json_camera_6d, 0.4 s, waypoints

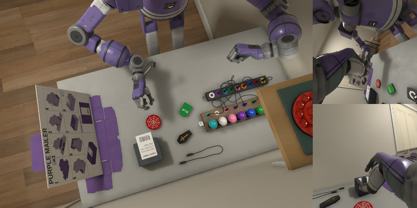R -28 17 1060, 49 82 29, -38 50 -78, 10, tips 18 29 107, 18 65 108, 6 43 74, -10 41 66. L 307 -168 970, -50 57 66, 82 55 14, 0, tips 35 -65 102, 21 -42 64, 5 -40 64, -10 -38 58. Base. Camera 1181, 1 -23 -97
{"right": {"position": [-0.028, 0.017, 1.060], "rotation": [0.784, -0.269, -0.559, -0.385, 0.497, -0.778], "gripper": 0.010, "thumb": [0.018, 0.029, 0.107], "index": [0.018, 0.065, 0.108], "middle": [0.006, 0.043, 0.074], "ring": [-0.010, 0.041, 0.066]}, "left": {"position": [0.307, -0.168, 0.970], "rotation": [0.284, -0.609, 0.741, 0.820, 0.555, 0.141], "gripper": 0.000, "thumb": [0.035, -0.065, 0.102], "index": [0.021, -0.042, 0.064], "middle": [0.005, -0.040, 0.064], "ring": [-0.010, -0.038, 0.058]}, "base": [0.000, 0.000, 0.000]}

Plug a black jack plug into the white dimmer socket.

{"right": {"position": [-0.028, 0.017, 1.061], "rotation": [0.784, -0.269, -0.559, -0.384, 0.498, -0.777], "gripper": 0.010, "thumb": [0.018, 0.029, 0.107], "index": [0.018, 0.065, 0.108], "middle": [0.006, 0.043, 0.075], "ring": [-0.010, 0.040, 0.065]}, "left": {"position": [0.307, -0.168, 0.970], "rotation": [0.285, -0.609, 0.740, 0.820, 0.555, 0.141], "gripper": 0.000, "thumb": [0.034, -0.066, 0.102], "index": [0.021, -0.042, 0.064], "middle": [0.006, -0.040, 0.064], "ring": [-0.010, -0.038, 0.058]}, "base": [0.015, -0.013, 0.227]}
